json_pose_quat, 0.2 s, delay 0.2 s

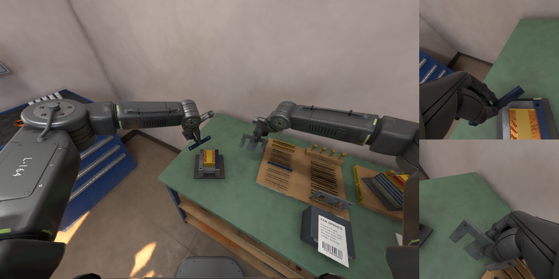R 573 -206 1004, -16 23 -96, 97 -16 -20, 0, tips 12 32 104, 19 45 105, 5 45 105, -9 36 47, -19 35 43. L 569 48 999, -17 -32 -93, -82 -49 32, 1, tips 12 -32 104, 20 -45 105, 5 -46 105, -8 -36 47, -18 -35 43. Base. Head 0 46. Camera 136 -1 1460, 69 0 -72, 0 -100 0
{"right": {"position": [0.573, -0.206, 1.004], "rotation": [0.140, -0.762, -0.632, -0.011], "gripper": 0.000, "thumb": [0.012, 0.032, 0.104], "index": [0.019, 0.045, 0.105], "middle": [0.005, 0.045, 0.105], "ring": [-0.009, 0.036, 0.047], "little": [-0.019, 0.035, 0.043]}, "left": {"position": [0.569, 0.048, 0.999], "rotation": [0.185, 0.862, -0.472, 0.004], "gripper": 0.001, "thumb": [0.012, -0.032, 0.104], "index": [0.020, -0.045, 0.105], "middle": [0.005, -0.046, 0.105], "ring": [-0.008, -0.036, 0.047], "little": [-0.018, -0.035, 0.043]}, "base": [0.000, 0.000, 0.000], "head": [0.000, 0.800]}

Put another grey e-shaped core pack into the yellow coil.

{"right": {"position": [0.561, -0.188, 0.984], "rotation": [0.266, -0.804, -0.532, -0.018], "thumb": [0.014, 0.050, 0.097], "index": [0.018, 0.037, 0.101], "middle": [0.005, 0.036, 0.100], "ring": [-0.009, 0.036, 0.046], "little": [-0.018, 0.035, 0.043]}, "left": {"position": [0.554, 0.095, 0.980], "rotation": [0.260, 0.905, -0.338, -0.007], "gripper": 0.000, "thumb": [0.014, -0.047, 0.098], "index": [0.017, -0.037, 0.101], "middle": [0.004, -0.039, 0.102], "ring": [-0.008, -0.035, 0.048]}, "head": [0.002, 0.799]}
